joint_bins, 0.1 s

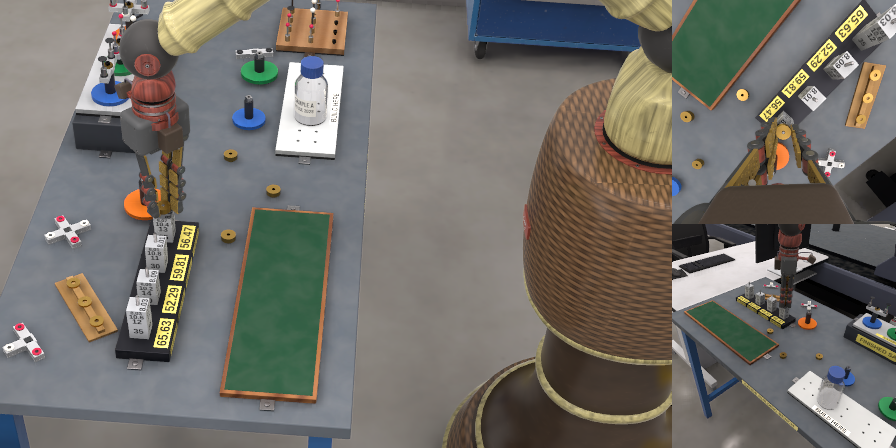R joints -5 51 19 57 0 53 -129, 785 61 94, 0 -1 -100, 72 69 -1, 21. Torso joints 212. Camera 529 1379 1231, -1 -75 -66, -100 -3 4

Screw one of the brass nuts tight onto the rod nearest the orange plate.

128 128 128 128 129 127 173 23 128
